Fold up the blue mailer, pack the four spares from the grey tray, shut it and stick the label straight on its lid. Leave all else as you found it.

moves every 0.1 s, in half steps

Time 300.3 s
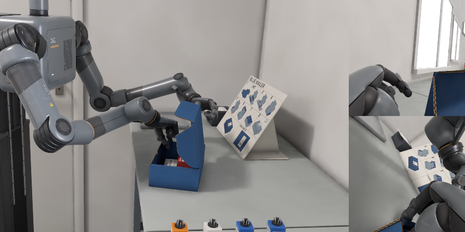C516 R505633628534594500560478577000t514535622i524552624m506545564r486543556e420596539 L535607631497557418417545534034t514488624i527419625m506456575r487460567e430605686

L479500438504500519500t503502500
L498498437505498516500t504502500
Rt508519494 L510500443502498513500
L511500464502500509500t504501500
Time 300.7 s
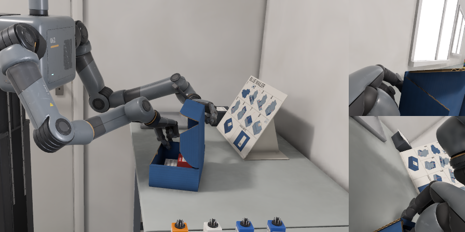C516 R505633628534594500560478577000t514535622i524552624m506545564r486543556e420596539 L532607618490559420413533535037t516490623i527419625m506456575r487460567e431605684

R502522499 L507502492
L508502531500500500500t503499500
Rt504519493 L514502562499498498500
L527502567499498498500t501498500
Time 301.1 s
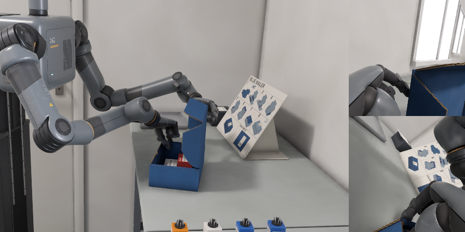C516 R505633628534594500560478577000t513535622i524552624m506545564r486543556e420596539 L534607626490559420413534535037t519491623i527419625m506456575r487460567e432604686

L535502551t500498500
L526502528t498499500
L513502510500500500500
R502520499t507518494 L504502502
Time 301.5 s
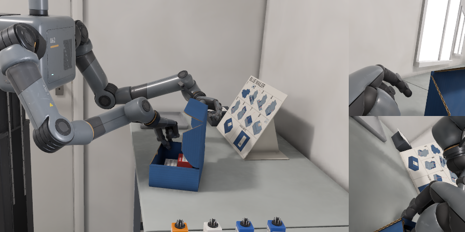C516 R505633628534594500560478577000t513536622i524552624m506545564r486543556e420596539 L538607631490558419413534535036t518489623i527419625m506456575r487460567e435602688

R502522499 Lt499500500
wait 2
L506504501
L507506502
hold
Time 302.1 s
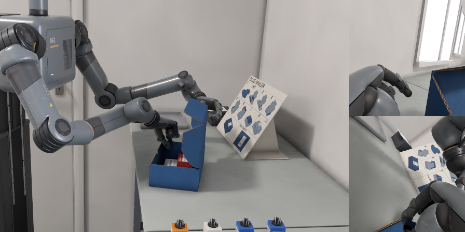C516 R505633628534594500560478577000t513535622i524552624m506545564r486543556e420596539 L538607632490558419413534535036t517489623i527419625m506456575r487460567e435602688

L506504501
hold
hold
R503512498t506513497i499486494
R503504498t502504499i500496498
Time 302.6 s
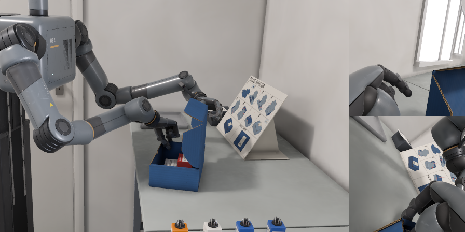C516 R505633628534594500560478577000t513535622i524552625m506545564r486543556e420596539 L539608632490558419413534535036t517489623i527419625m506456575r487460567e436602688

Rt500499500i500501500
L502500499
R500504497t500499500i500501500
Rt500498500i500502500
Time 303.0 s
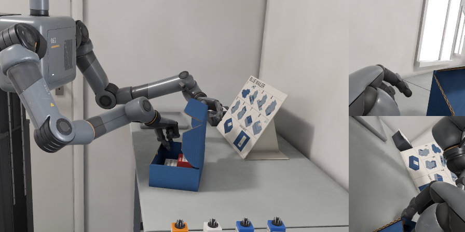C516 R505633628533594500560479577000t513533622i524555625m506545564r486543556e420596539 L539608632490558419413534535036t517489623i527419625m506456575r487460567e436602688

Rt501493500i501508500m500499502r500499502
Rt503487500i502515499m500499506r500498506
Rt504486501i501513500m500500506r500497507
Ri501506500m500500506r500498506
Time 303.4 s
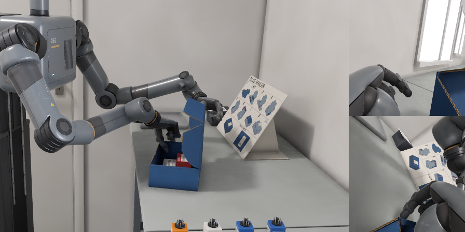C516 R505634628533594500560479577019t516521623i525569624m506544569r487540563e420596539 L539608632490558419413534535036t517489623i527419625m506456575r487460567e436602688

Rt502498501m500500505r500499504
R500496500t501496501i500503501m500500504
R498464501t501490500i501509500r500500502
R496426498t501488500i501510500
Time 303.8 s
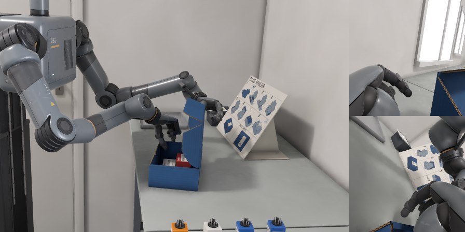C516 R505628628533594500560479577030t517513624i526574625m506544574r487540566e421595539 L539608632490558419413534535036t517489623i527419625m506456575r487460567e436602688

R490414473500496500500t500495500m500500501
R482426439498488501500t499501500
R476456406498482501500t499504500 L499500498
R470484385498478501500t500503500
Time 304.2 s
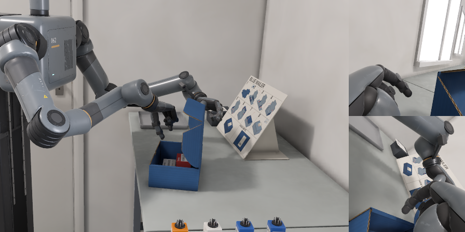C516 R500615613533594502553480583033t517512624i526579625m506544575r487540567e420587525 L539608632490558419413534535036t517489623i527419625m506456575r487460567e436602688

R466500376498476501500
R465502375498476501500
R467502375498478501500 L500500503
R472500374500480503500
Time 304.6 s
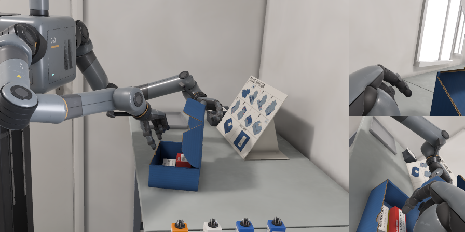C516 R492615586532595507537481591032t517513624i526579625m506544575r487540567e407567502 L539608632490558419413534535036t517489623i527419625m506456575r487460567e436602688

R479496374504490502500
R488492370510500503500
R499488367515512507500
R511482370522522509500
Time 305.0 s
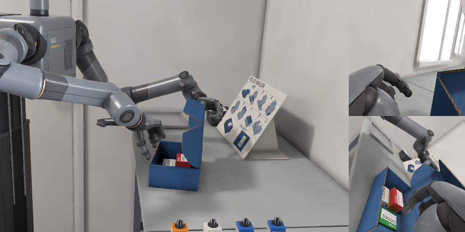C516 R490612559530594515541473587032t517513624i526579625m506544575r487540567e394544493 L539608632490558419413534535036t517489623i527419625m506456575r487460567e436602688

R530480396532530516500
R551480428541534522500 L500500497
R567484463547532527500 L500500500
R575488487549530529500
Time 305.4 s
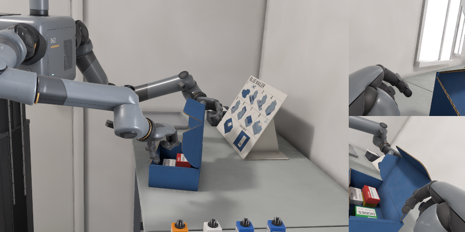C516 R499608546522591536562459567032t517513624i526579625m506544575r487540567e393549493 L539608631490558419413534535036t517489623i527419625m506456575r487460567e435602688

R576488496547530530500
R573488498547530530500
R572490499547530527500e548534522 L500500500
R570490498547530527500e547528523
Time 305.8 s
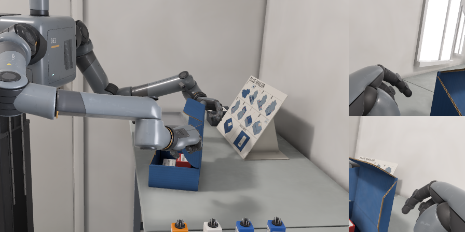C516 R517604547514573566585456530032t517513624i526579625m506544575r487540567e405558498 L539608632490558419413534535036t517489623i527419625m506456575r487460567e435602688

R566490499543528525500e541528525
R557492500538526521500e531532525
R536494501524516512500e515524517
R510498500508506504500
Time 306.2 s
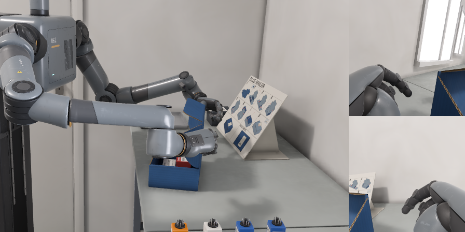C516 R528602547516558580593464507032t517513624i526579625m506544575r487540567e412564503 L539608632490558419413534535036t517489623i527419625m506456575r487460567e435602688

R500498500
L499498498
R500500503 L497498500t500498500i500502500
R502500523500498500500 L489486508499494498500t500497500i500503499
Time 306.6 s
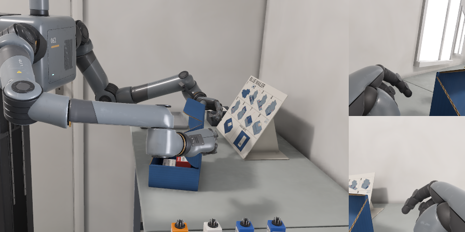C516 R528602548516558580593464507032t517513624i526579625m506544575r487540567e412564503 L538607632491558419413534535034t517489623i527420625m506456575r487460567e435602688

R504498546500496500500 L475472516499488496500t500499500i500501500
R501494559499496498500 L465466503499490496500t500499500
R494490559499496498500 L463472483
R486486552 L468478467502500499500
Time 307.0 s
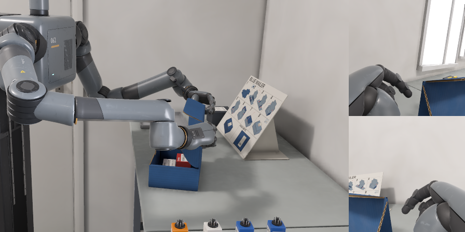C516 R527600560514558580593464510032t517513624i526579625m506544575r487540567e414564504 L531601631497558419412536529033t517487623i527420625m506456575r487460567e427605689

R480482547497498500500 L471482457506504498500
R473486547491494492500 L465492463509508486500
R468490544484490482500e489482488 L457502475513512470500
R458504534477488469500 L452514486516512458500
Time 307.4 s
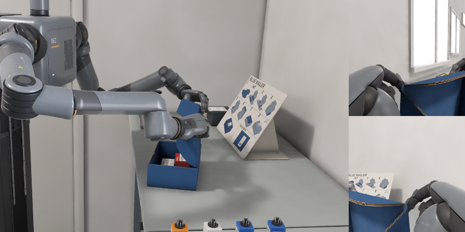C516 R522598569516564575588456519033t516512624i526579625m506544575r487540567e412560501 L524600624502565424420547538033t516487623i527420625m506456575r487460567e422607689

R452518523474488457500 L452524496517512453500
R453530514472488451500 L454532499518512450500
R457536512473488450500 L458540496516512448500i500502499e444506509
R461544511473488450500t501501500 L464546495515514449500t501497500
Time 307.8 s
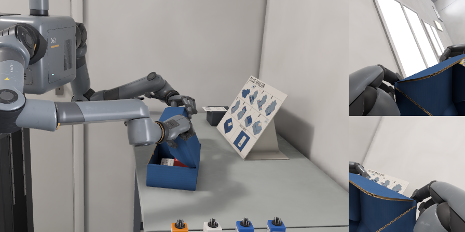C516 R513604572531570564569437536033t517513624i526579625m506544575r487540567e401570502 L516606624520570431443565549034t517487623i527418625m506456575r487460567e410608692

R468548511473486450500e452578536 L468550494516514451500t500493500i499508500m500500498r500500498
R476550508476486453500t501501500e460574544 L474552495514516455500t501488499i499513499m500500497r500500497
R482550506480486460500e472566546 L481550494512518459500m500500497r500500497
R491534504488490474500e485540531 L490534497507512475500t500493499i499509499m500500497r500500497
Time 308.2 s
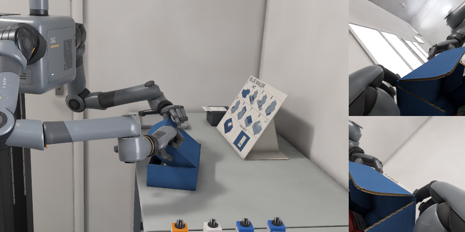C516 R507615574549567555539426555033t518512624i526579625m506544575r487540567e392585510 L510615623537566435474575561025t517481623i526424624m506456572r487460564e404608694

Rt500502500e497514512 L499516498502504493500t500497500i500504500m500500497r500500497
Lt499499500i500502500m500500497r500500497
Lt499500500i500501500m500500497r500499498
Lt499501500i500499500m500500499
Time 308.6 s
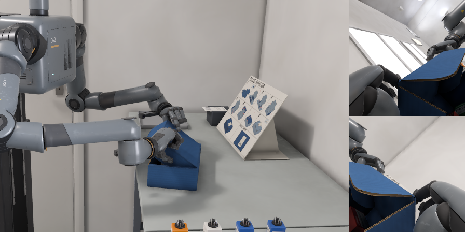C516 R507616574551566555535426557033t517512624i526579625m506544575r487540567e392587512 L510617623539565435478575562025t516481623i526424625m506456568r487459560e404608694

Rt500503500 Lt500501500m500500501r500500501
Lm500500503r500500502
L503504500t500501500r500501503
Lm500500503
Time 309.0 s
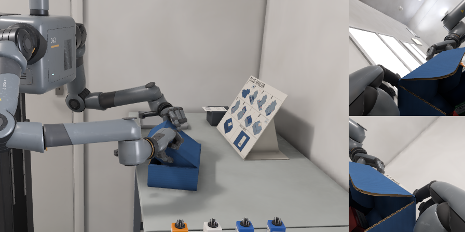C516 R507616574551566555535426557033t517512624i526579625m506544575r487540567e392587512 L510617623538565435478575562027t516483623i526423625m506456570r487459562e404608694

Rt500503500 Lr500500502
Lt501500500i500500501
Lm500500501r500500501
R501500502500498500500t500503500 L498496504502498503500i500501500
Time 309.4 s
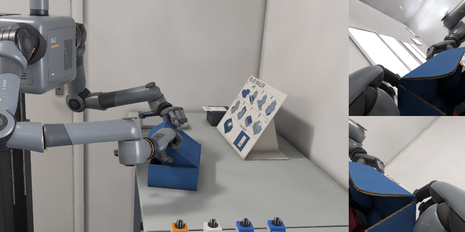C516 R507616574551566555535426557033t517513624i526579625m506544575r487540567e392587512 L510617624538565435478575562028t516483623i526421625m506456572r487459564e404608694

R501500502497498500500 L489480518501492512500t500500501i500501499
R500500500494498499500 L480468530502486523500t500501500i500500499m500500499r500500499
R498500501494498499500t501502500 L478468524505476536500t500501500i500499500e469500505
R498500501496498501500 L482476513506468548500t500503500i500498500m500500501r500500501e473506480
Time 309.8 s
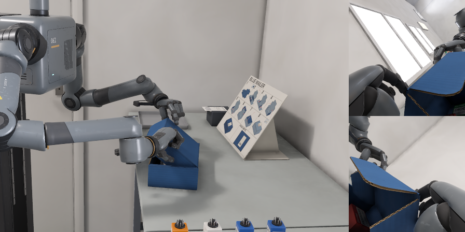C516 R507616574550568553534428560031t516514624i527580625m506544575r487540567e393586511 L505612629531575442454565560030t516485623i526421625m506456572r487460564e399608697

R497500500496498501500t501501500 L485478506506466552500m500500502r500500502e483510463
R499500498494496499500 L485478506505464554500t501502500m500500502r500500502e498506477
R500498497494496499500 L486480508505464554500m500500502e509504486
R500498500494498499500t501500500i500497500 L486482511506466552500r500500501e524504485
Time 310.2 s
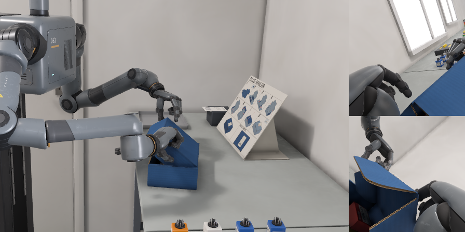C516 R507616573549570552533430564032t517514624i527582625m506544575r487540567e393584509 L501608631512587451419537545033t517487624i527420625m506456574r487460566e398609691

R500498500494498499500 L484482509506466552500e536502495
R499500498494498499500i499496500 L484482499505466551500e546502496
R499500498494498499500t500501500 L485486473506468545500e552504476
R499498498494498499500 L485490439503476535500e557500480
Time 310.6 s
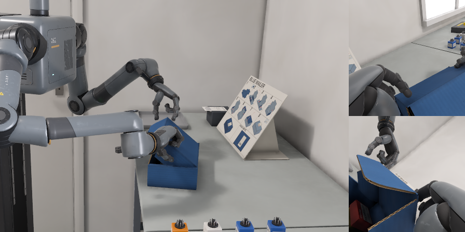C516 R507616573549572549532432567033t517513624i527581625m506544575r487540567e394582508 L498605630493589456404506526033t517487624i527420625m506456575r487460566e407610688

R499498498494498499500i500495500 L487496405501488519500e551496482
R499500498494496499500t499500500 L490504388501498502500e543496484
R499500498494496499500 L490510393500508483500e520498487
R499500498494498499500t500499500 L491518410499518471500
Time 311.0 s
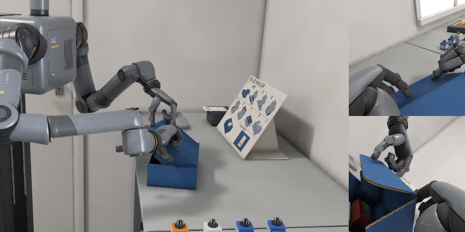C516 R507615573548573548530435570032t517514624i527581625m506544575r487540567e395581507 L495605608492590457403502523033t517487624i527420625m506456575r487460566e416609685

R499498498494498499500t500499500i500495500 L492524429497524465500
L494524452498522467500
R500500500497498500500i500496499 L498514477497512480500
R500500500
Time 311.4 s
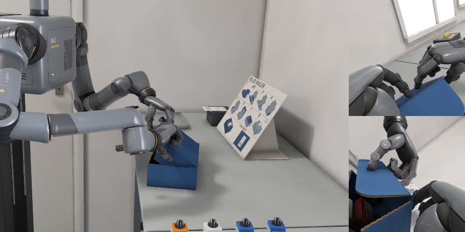C516 R506615573548575546529437572031t517513624i526577625m506544575r487540567e396580506 L494609596505589455410523536034t517488624i527420625m506456575r487460566e413609686

L502504499
Ri500500501 Lr500500501
R503488498i500501500
R511456494498502504500i500501500
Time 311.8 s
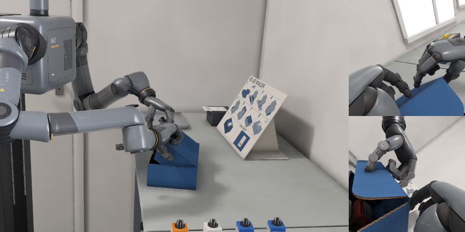C516 R506614572548575546529437572031t517513624i526577625m506544575r487540567e396579506 L494609596505589455410523536034t517488623i527420625m506456575r487460566e413609686

R528440501491502512500i500502500
R556466528479504525500i500502500e584438490
R579500553467506539500i500502500e626442516
R592518564460510544500e647450548 L504502502
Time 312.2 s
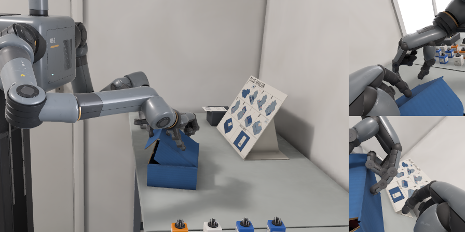C516 R519608578530591529544460581032t517513624i526579625m506544575r487540567e413567505 L494609596505589455410523536034t517488624i527420625m506456575r487460566e413609686

R595526564456512545500 Lt500498500r500500501
R591532562458512544500
R584540557461510541500
R558564544470508530500
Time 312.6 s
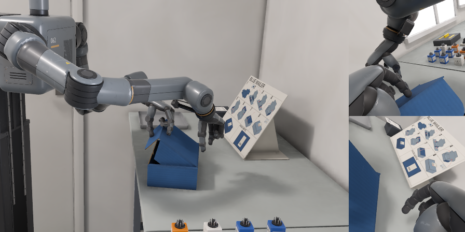C516 R538616590500600500557500582032t517513624i527579625m506544575r487540567e444559527 L494609596505589455410523536034t517488624i527420625m506456575r487460567e413609686

R529588529482504516500
R500584510492502506500 Lr500501501
R482558503
R483532500
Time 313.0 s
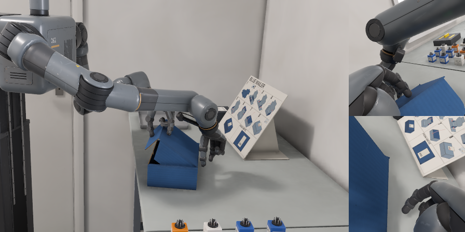C516 R537631592495600494558508581032t517513624i527579625m506544575r487540567e448563539 L494609597505589455410523536033t517488624i527420625m506456575r487460567e413609686

R491512502500500500500 L499502498t499498500
hold
hold
hold
Lr500499500
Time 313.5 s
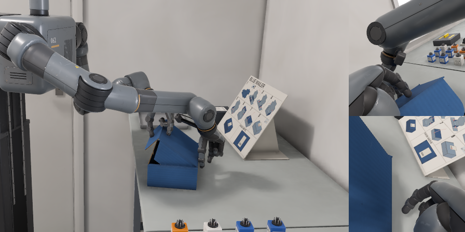C516 R537632592495600494558508581032t517513624i527579625m506544575r487540567e448564538 L494609596505589455410523536033t517487624i527420625m506456575r487460567e413609686

L503506500497506490500t500499500
R501500502 L505518504493518470500
L507528502493528460500
L504532499498536464500
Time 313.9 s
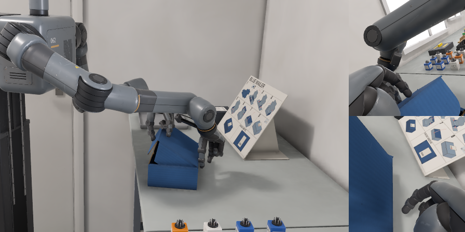C516 R537632592495600494558508581032t517513624i527579625m506544575r487540567e448564538 L495612596513587452417537543033t518488624i527420625m506456575r487459567e411608694

L501534494508536474500
L494536492518530487500t498499500
L492530493518522497500
L494516495510512500500
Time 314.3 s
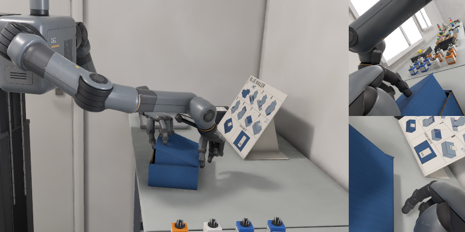C516 R537632592495600494558508581032t516513624i527579625m506544575r487540567e448564538 L494618595516588455437544564034t518488624i527419624m506456575r487459567e420603703

R499500498 Lt498498500i500501501
hold
Lt499497499i500503500r500500499
L497504502502492506500t500498500i500502500
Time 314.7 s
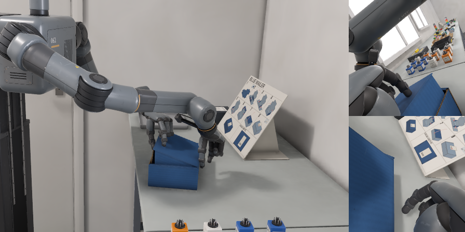C516 R537632592495600494558508581032t516513624i527579625m506544575r487540567e448564538 L494619595514589456438542566034t517488624i527419625m506456575r487459567e420602704

L491510512506472518500t501500500i500500499r500500501
L487516517510462527500t500501500r500500501
L487524517513468528500i500501500
L491532512515478524500
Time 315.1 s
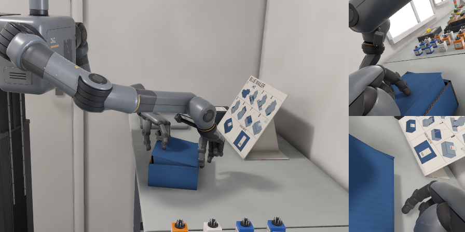C516 R537632592495600494558508581032t517513624i527579625m506544575r487540567e448564538 L491624598506594466418524551036t517488624i527416625m506456575r487459567e413607696

L495536506514490519500
L497528502510498513500
L498516501505500506500i500503500
Li500504500
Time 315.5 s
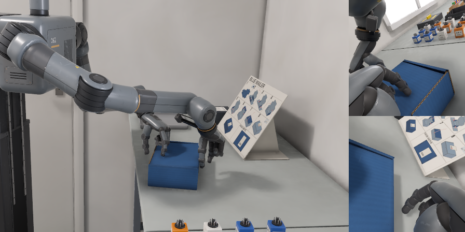C516 R537632592495600494558508581032t517513624i527579625m506544575r487540567e448564538 L490628599500596471415515550036t517488624i527415625m506456575r487459567e414608693

L498506501
Li499506500
R503482500 L500492503
R507446500 L497464510i499507500
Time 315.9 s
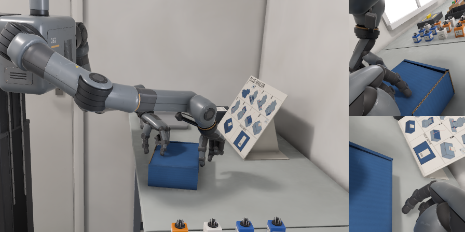C516 R537631592495600494558508581032t517513624i527579625m506544575r487540567e448564538 L490627599500596471415515550035t517489623i527418625m506456575r487459567e414608693

R503418483499498498500e501460467 L501436522502498499500i500503500
R486412453499494498500 L508424541502496496500i500498500
R466428423499488498500 L518432561502492496500
R450454402499486496500 L525452578502488493500t500501500r500500499
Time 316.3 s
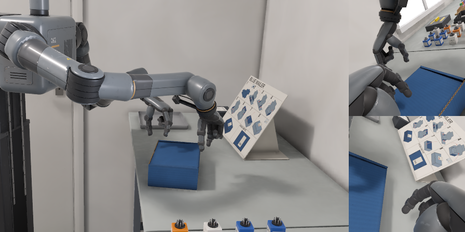C516 R533612580498600493553507584032t517513624i527579625m506544575r487540567e445556526 L493612611504596473413516546034t517488624i527419625m506456575r487459567e416606697

R445474392499484496500 L532466591504486492500i500499500
R441480387498482497500 L534468594504484492500
R441480390498482497500e435474431 L535470591504484492500
R442480391499484498500 L531472586504486492500
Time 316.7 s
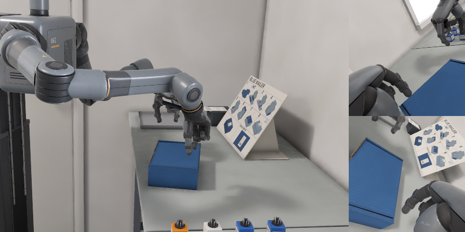C516 R520607556503600491543507590032t517513624i527579625m506544575r487540567e430552509 L501605631512596476409521536035t517489624i527419625m506456575r487459566e413603705

R449482404499486498500 L527476574502488493500
R460488425499488498500 L521480559502490493500
R475492449497492500500 L514488539502494496500
R489496476498496501500 L506496518
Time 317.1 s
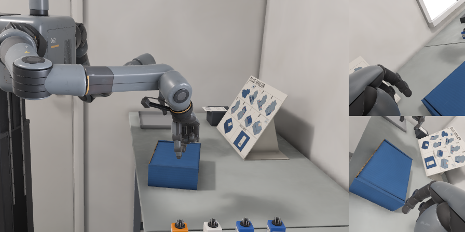C516 R512604542505599490536507593032t517513624i527579625m506544575r487540567e419549501 L505602642517596478408524531035t517489624i527419625m506456575r487459566e411601710

hold
R501502502
hold
hold
hold
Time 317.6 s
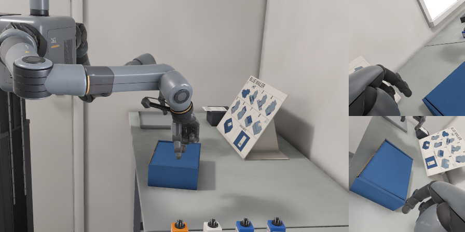C516 R512604542505599490535507593032t517513624i527579625m506544575r487540567e419549501 L505602642517596478408524531035t517489624i527419625m506456575r487459566e411601710

R499500498 L498498497
L498496497
R499500498
hold
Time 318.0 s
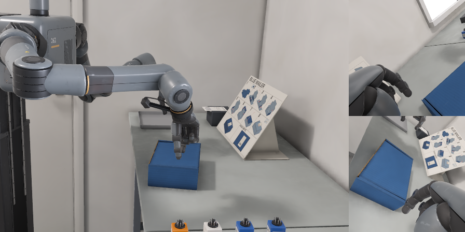C516 R512604541505599490535507593032t517513624i527579625m506544575r487540567e419549501 L505601642517596478408524531035t517489624i527419625m506456575r487459566e411601710

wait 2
Li500498500m500500501
Lt500506500i501492501m500499511
Lt500514501i501485501m500486534
Lt500520499i502480499m500463545
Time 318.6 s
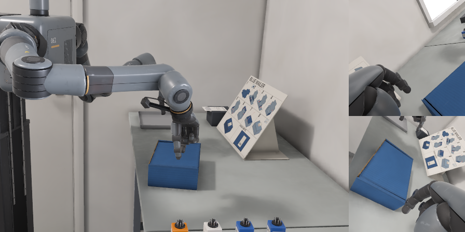C516 R512604541505599490535507593032t517513624i527579625m506544575r487540567e419549501 L505601642517596478408524531055t517499624i528406626m506450601r487459566e411601710

Lt500517498i501487499m500443535
Li501492498m500457515
Lm500474501
Lm500489498
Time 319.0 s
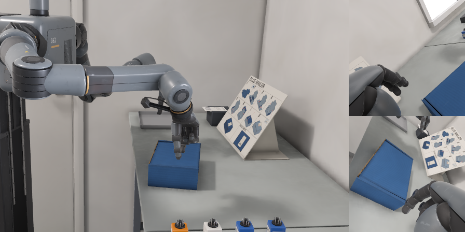C516 R512604541505599490535507593032t517513624i527579625m506544575r487540567e419549501 L505601642517596478408524531096t517512622i529394624m506397625r487459566e411601710

Lm500494499
L503500520502496499500t500495501i499505501m500507500
L510500554502492496500t500490501i499511501m500513500
L517500587502490493500t500487501i499512500m500512500
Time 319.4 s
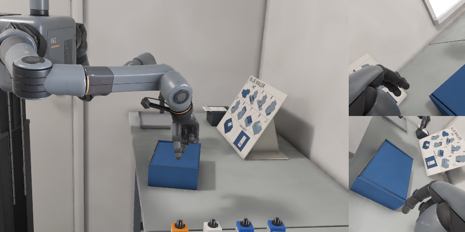C516 R512604541505599490535507593032t517513624i527579625m506544575r487540567e419549501 L507601650520596480407525528085t517505623i528403625m506404624r487459566e409600712

R500500503 L518502609501486492500t500486501i499512500m500512500
L519502617503484490500t500487500i499512500m500512500
L522502618504486492500t500487500i499513500m500512500
L524500617504486492500t500488500i499512500m500512500
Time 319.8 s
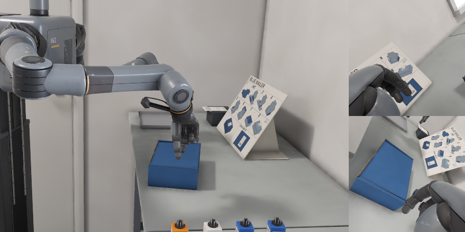C516 R512604542505599490535507593032t517513624i527579625m506544575r487540567e419549501 L511602672527595484407530520057t517490624i527417625m506417624r487459566e399596718

R499500498 L526500615504484492500t500489500i499512500m500512500
L524500617504484492500t500491500i499512500m500512500
L522502618504484492500t500491500i500505500m500505500
L522502618503484490500t500492500i500505500m500505500
